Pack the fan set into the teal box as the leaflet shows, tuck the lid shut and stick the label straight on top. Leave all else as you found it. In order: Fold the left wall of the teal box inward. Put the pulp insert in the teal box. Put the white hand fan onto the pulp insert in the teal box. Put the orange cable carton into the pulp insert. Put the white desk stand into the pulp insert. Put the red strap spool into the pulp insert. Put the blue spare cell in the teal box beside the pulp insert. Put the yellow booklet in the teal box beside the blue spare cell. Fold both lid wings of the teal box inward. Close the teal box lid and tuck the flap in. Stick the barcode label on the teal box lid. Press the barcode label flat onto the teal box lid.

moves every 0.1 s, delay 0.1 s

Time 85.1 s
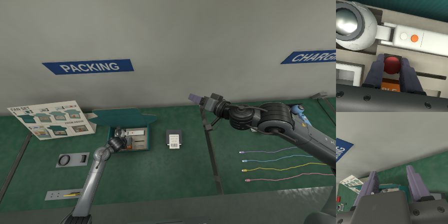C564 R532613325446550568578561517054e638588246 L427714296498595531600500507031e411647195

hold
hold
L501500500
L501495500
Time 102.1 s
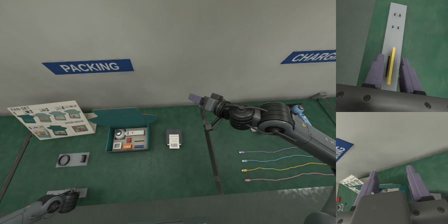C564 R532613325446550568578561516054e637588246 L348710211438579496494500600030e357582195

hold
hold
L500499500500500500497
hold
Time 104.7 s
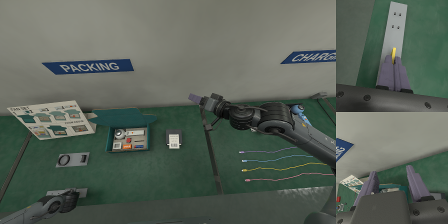C564 R532613325446550568578561517054e637588246 L347710211438579496494500600005e357582195

L505469512497506500500
L511466523496512500500
L519472536493519500500
L525481546490525501500
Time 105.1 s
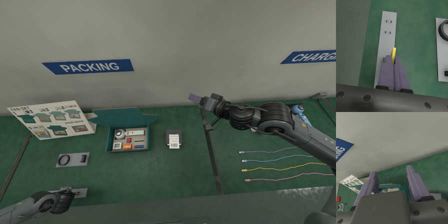C564 R532613325446550568578561517054e638588246 L350697216438579500504503600005e356570201

L528486550490528502500
L527488550490529503500
L527490550490529504500
L529491550490528505500
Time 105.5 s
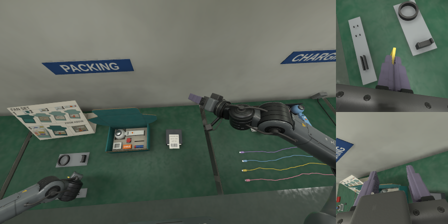C564 R532613325446550568578561516054e638588246 L361690237439578513543519588005e356574201

L529491549491528505500
L529492548491528506500
L529492547491528507500
L532492547492528507500
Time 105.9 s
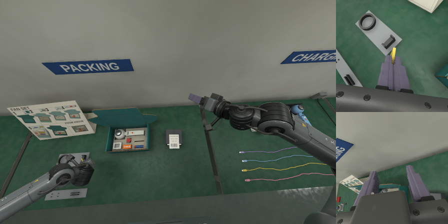C564 R532613325446550568578561516054e638588246 L374686259441576528573535558005e358588199

L532491546492529508500
L532491544493529508500
L532491541494529507500
L533491538495529506500
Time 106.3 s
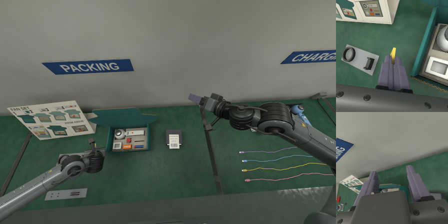C564 R532613325446550568578561516054e637588246 L388683280448574543585549518005e360594207

L536491534496529504500
L538491529497530502500
L540492520497530498500
L540493512496529493500
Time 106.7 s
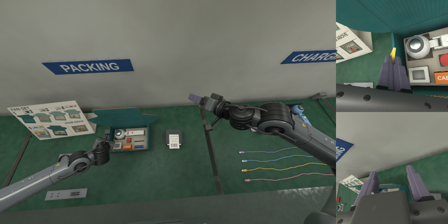C564 R532613325446550568578561516054e637588246 L404679295466574558580555477005e361593216

L538496505495528490500
L535499500493527488500
L531502497490527487500
L527503498488526488500
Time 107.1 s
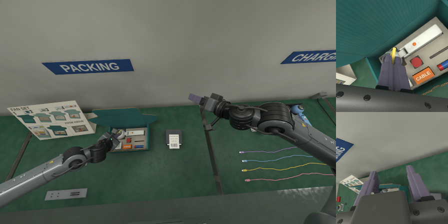C564 R532613325446550568578561517054e638588246 L422677298502580559568542440005e359589216

L524506499488526489500
L524508501488526488500
L522511502488526488500
L522513503490526488500
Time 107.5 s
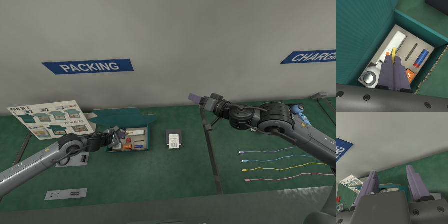C564 R532613325446550568578561516054e638588246 L433679298537585536543519412005e361590221

L521517501492523489500
L519520498493518491500
L514518497496512494500
L508514496498506497500
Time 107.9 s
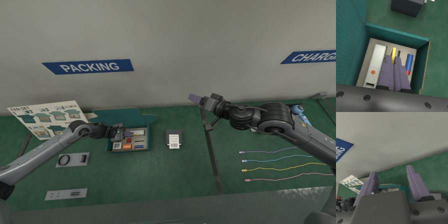C564 R532613325446550568578561516054e637588246 L442686299559580509512502401005e368598234

L503508497
L501503499
hold
hold
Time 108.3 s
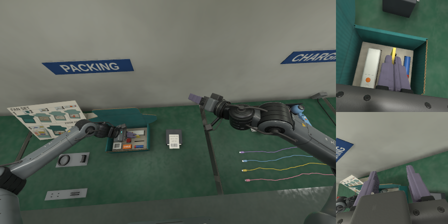C564 R532613325446550568578561517054e638588246 L445690297561579504506500400005e370600236

L503504498500500502500
L507510495500500504500
L511517492499500506500
L512521491499500507500
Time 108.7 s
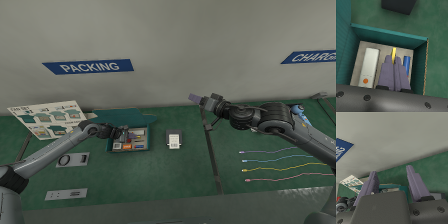C564 R532613325446550568578561516054e638588246 L446694296558581504507500400005e371601237

L508522495500500505500
L503520498
L500515499
L501509500
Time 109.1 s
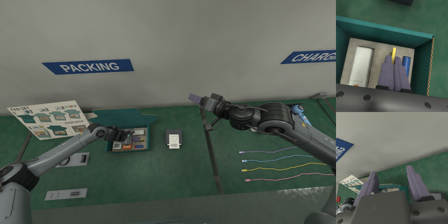C564 R532613325446550568578561516054e638588246 L449703294553585503506500400005e374606239

L501505501
L501502500500500499500
L499502500500500496500
L497504500500500493500
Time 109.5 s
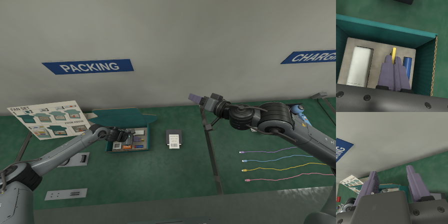C564 R532613325446550568578561517054e637588246 L450705294555584503506500400005e376607239

L497506500501500493500
L498508500501500495500
L499509500
L499509500
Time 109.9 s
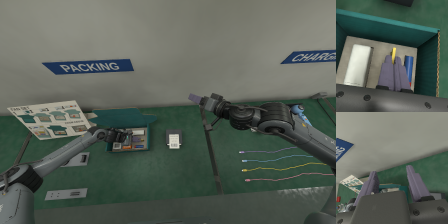C564 R532613325446550568578561516054e638588246 L449708294562579504506500400005e376609238

L500506500
hold
hold
L500501499500500500512
hold
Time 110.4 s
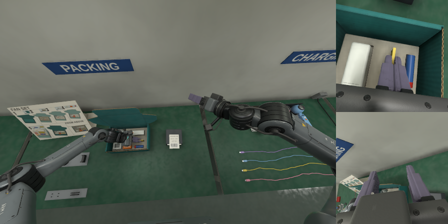C564 R532613325446550568578561517054e638588246 L449710294562579504506500400005e377610238

hold
hold
R499500500500500500496 L500499501
R495503500500498497500 L500494501
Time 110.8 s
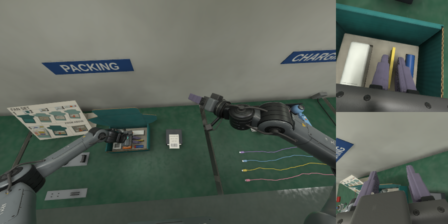C564 R532613325446550568578561516054e638588246 L449710294562579504506500400017e377610238

R489506500501494494500 L500487500
R479512501502489490500 L499478500
R469518500503485485500 L499469500
R460522500504480482500 L493461498499498502500
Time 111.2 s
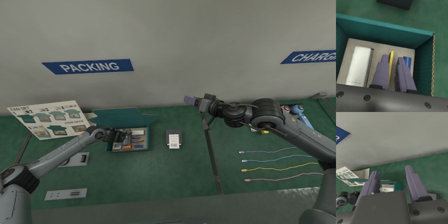C564 R525618325445555562582551528050e634591251 L449702294562579504506500400017e374607237

R456524500505477482500 L485457494498496503500
R462525499506475482500 L475455490497493505500
R472525499505473483500 L467455486497490507500
R480524500504473484500e479496521 L463457484497488508500
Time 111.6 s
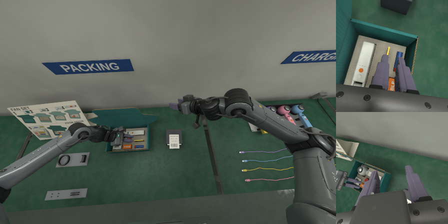C564 R508628325442567546576524561050e619597267 L440683291556583507515498401017e366596230

R485524500504472485500 L461459484497488508500
R486524501503471487500 L460460484497487507500
R486525501503471489500 L458461483498486507500
R485527500503470491500 L457462483499486508500
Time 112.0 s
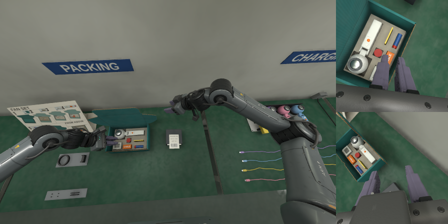C564 R500639325442578524545507589050e608595276 L422664283543589514535497406017e358580215

R484529500502470493500 L456464483499485508534
R483530501502473495500 L454464483500484508500
R483530500502477497500 L453465482501483508500
R486523499501485499500 L453467482503482507500e510470454
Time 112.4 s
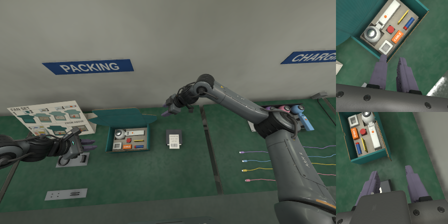C564 R493653326444583501504501600050e595594283 L402648275527594522556503418029e356563197

R490515500501493500500 L451469483504481507500
R496508500 L450471482505480506500
R499503500 L448474482507480506500
L446478483509478505500e523484455
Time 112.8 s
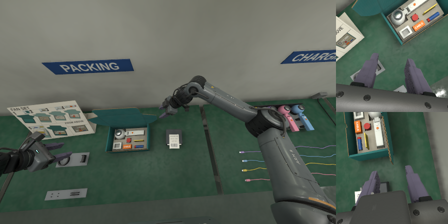C564 R489658326444583496494500600050e588596285 L380634267509594534578515439051e362550176

L444482483511477504500e525490457
L444490485514476503500e524498460
L445499486517475502500
L449508490519476500500
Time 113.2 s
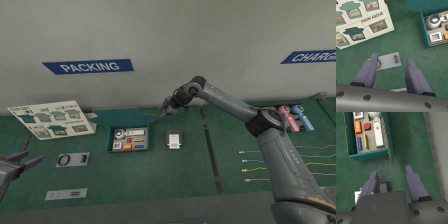C564 R489658325444583496494500600050e588596285 L355628261489585551593528474051e372545157

L453516492521477497500
L459525497522478494500e506534483
L465532501521480492500e499541493
L474538508520481489500e494544501
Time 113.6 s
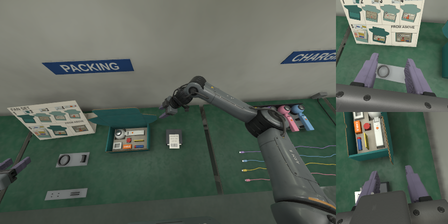C564 R489658325444583497494500600050e588596285 L335636258473568568596522516051e378555146

L481541514519481485500
L492541522516482482500
L501538529512482479500e484535525
L511530535506482477500e483526529
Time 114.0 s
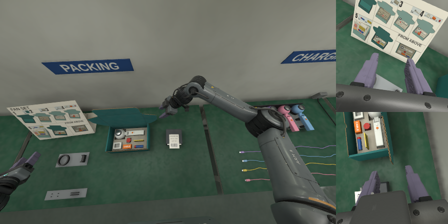C564 R489658325444583497494500600050e588596285 L328654265467556576588491546051e374572150

L520520538500483475500e481514533
L526511540495483475500e478504540
L529503540491483476500e475493551
L532497541488483477500e474483565
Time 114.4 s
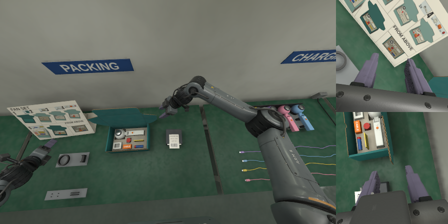C564 R489658325444583497494500600050e588596285 L337662282471569566564463568051e365580165

L534494540485483478500e476477574
L536490539483482480500
L538489538482482481500
L538487538481482483500
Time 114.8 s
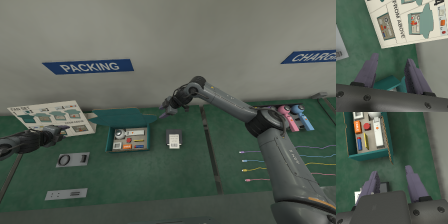C564 R489658325444583497494500600050e588596285 L353659299482589541531465589051e356572196

L538488537479482484500
L536491533480484487500
L532496527482487490500e530486570
L522502518487491493500
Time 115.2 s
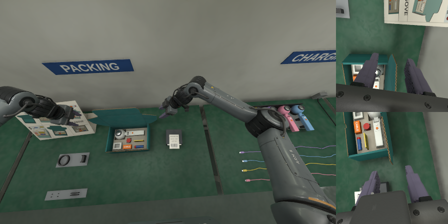C564 R489658326444583497494500600050e588596285 L369654314496599510501490600051e362563234

L512505511493495496500
L505505504
L502502501499499500500
L500500500
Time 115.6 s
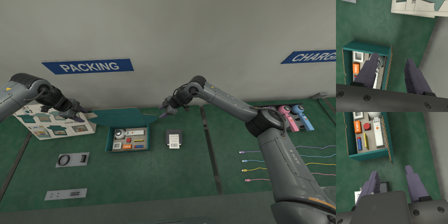C564 R489658326444583497494500600050e588596285 L374655318500600500494500600051e370561249

hold
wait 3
L499500500
hold
hold
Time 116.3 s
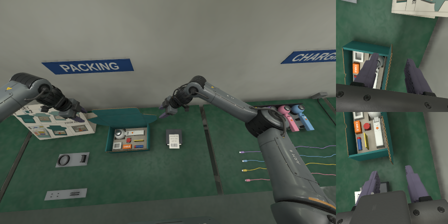C564 R489658326444583497494500600050e588596285 L373655318500600499493501600051e371561250

hold
R497503500 L500505500
R494508500 L500510500
R491514499500499499500 L501517499501501500500
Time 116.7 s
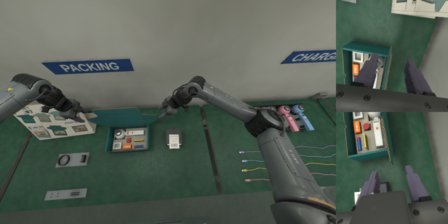C564 R489659326444583497494500600050e588596285 L373657318500600499493501600051e371561250

R488518499e486504502 L501522499
R487519499e487505501 L500523500
R489518499 L500520501
R489516499 L501519500
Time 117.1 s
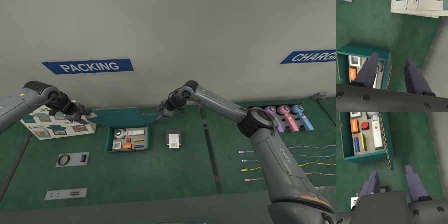C564 R483667325445583496493500600050e582598286 L374666318500600500494500600051e371565251

R490514499 L500517500
R492511500 L500514500
R494509500 L500510500
L500506500
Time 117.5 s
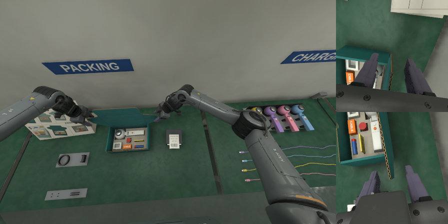C564 R480673325445583496493500600050e578601286 L374673318500600500494500600051e372569252

R499501500
hold
R500500500500500500496 L500499500500500500496
R500500500
L500500500
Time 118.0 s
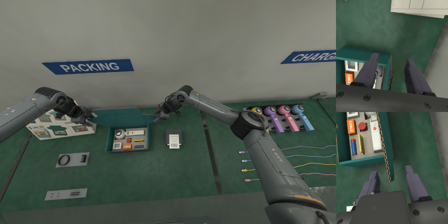C564 R479674325445583496493500600050e577602286 L374674318500600500494500600051e372570253

hold
R500500500500500500496
L500500500500500500496
R500500500500500500496
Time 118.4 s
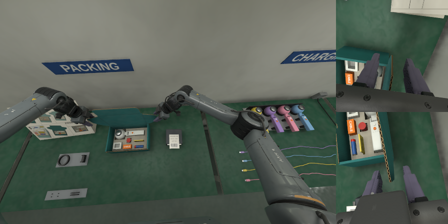C564 R479674325445583496493500600042e577602286 L374674318500600500494500600042e372570253

L500500500500500500496
R500500500500500500496
L500500500500500500496
R500500500500500500496
